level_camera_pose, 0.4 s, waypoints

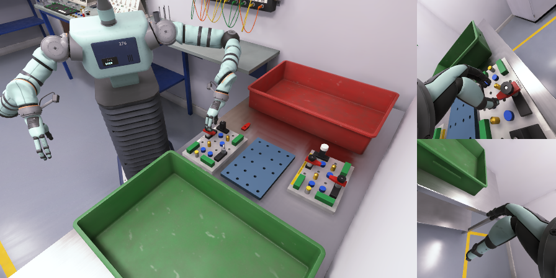R -568 590 630, 0 100 0, 33 0 -94, 81, tips 13 -10 103, 18 89 104, 3 90 105. L 0 683 840, 0 100 0, 46 0 89, 35, tips 12 -16 105, 20 -63 105, 6 -63 105. Base. Camera 783, -2 67 74, 100 3 0
R358648407500600500533500406081t500500500i500500500m500500500 L500671460500600500546500589035t500500500i500500500m500500500 B500500500

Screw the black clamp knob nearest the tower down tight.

L498669461500600500502500600036
